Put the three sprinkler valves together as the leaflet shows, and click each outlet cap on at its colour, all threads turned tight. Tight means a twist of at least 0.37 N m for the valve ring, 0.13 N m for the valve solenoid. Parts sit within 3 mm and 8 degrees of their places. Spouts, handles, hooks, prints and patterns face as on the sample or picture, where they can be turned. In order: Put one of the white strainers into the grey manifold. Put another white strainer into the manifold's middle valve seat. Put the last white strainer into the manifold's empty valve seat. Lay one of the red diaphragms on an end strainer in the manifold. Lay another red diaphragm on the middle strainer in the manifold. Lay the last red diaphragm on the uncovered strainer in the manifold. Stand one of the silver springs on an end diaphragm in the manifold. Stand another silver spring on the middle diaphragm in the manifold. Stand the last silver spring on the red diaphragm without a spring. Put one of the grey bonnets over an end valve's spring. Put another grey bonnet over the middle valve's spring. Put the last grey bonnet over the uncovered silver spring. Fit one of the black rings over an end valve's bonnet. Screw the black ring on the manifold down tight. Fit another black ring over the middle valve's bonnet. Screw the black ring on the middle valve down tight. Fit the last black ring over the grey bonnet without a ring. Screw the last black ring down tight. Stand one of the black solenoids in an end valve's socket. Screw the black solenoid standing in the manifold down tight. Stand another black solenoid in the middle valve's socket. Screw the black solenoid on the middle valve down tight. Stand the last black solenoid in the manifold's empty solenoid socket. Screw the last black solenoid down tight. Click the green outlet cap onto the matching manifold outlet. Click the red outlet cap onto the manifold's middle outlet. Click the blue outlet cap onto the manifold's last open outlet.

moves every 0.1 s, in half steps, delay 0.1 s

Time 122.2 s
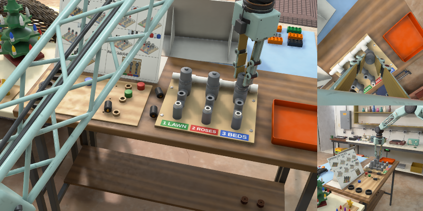C539 R579685513500600500544500410038e522539430

R500512500
R500512500
R500512500
hold
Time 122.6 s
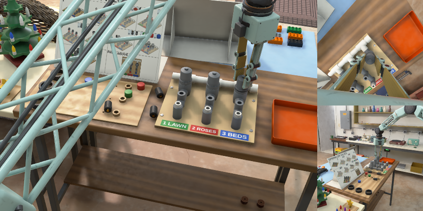C539 R579687513500600500544500410038e523540431

R500502500
R500500500
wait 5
R500500500500500500530
hold
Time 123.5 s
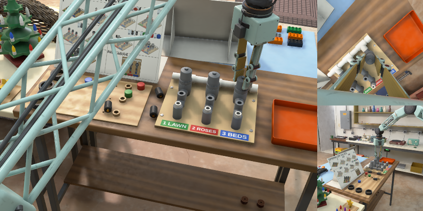C539 R579688513500600500544500410038e523541431

hold
hold
hold
hold
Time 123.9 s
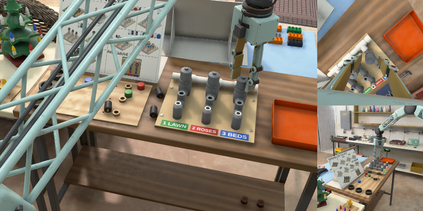C539 R579688513500600500544500410069e523541431

R500494500
R500484500
R498466499500498500500
R497448501
R478444500500492500500
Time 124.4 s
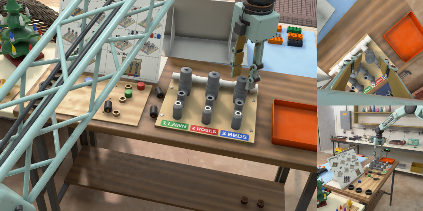C539 R579685513500600500545500411069e522539430

R448454499500484500500
R416472496500476500500
R396484497500470500500
R385494495497466501500
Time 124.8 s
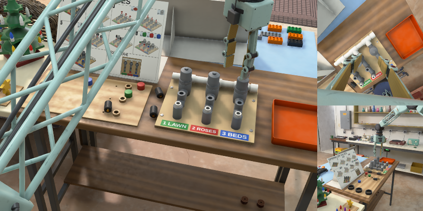C539 R570675513500600501554501416068e515528428

R382500496497464501500
R382502496499464502500
R382502496498462503500
R384502497498460503500
